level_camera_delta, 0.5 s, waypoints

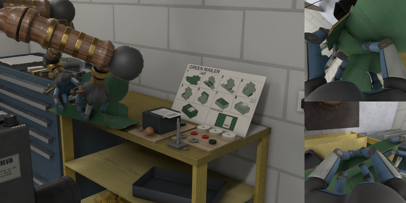R -287 536 1699, -31 91 29, 9 -27 96, 0, tips 0 -10 177, 13 -2 176, 1 10 177, -10 2 175. L -356 526 1863, 54 67 -52, -47 74 47, 72, tips 0 41 178, 91 0 178, 0 -50 179, -74 -1 179. Base. Camera 573, 0 27 96, 100 0 0

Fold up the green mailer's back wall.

R530500509500501500499t495524483i487505493m500456457r532498474 L532502508499502500515t500516504i491501501m500500500r504498500 B473504507
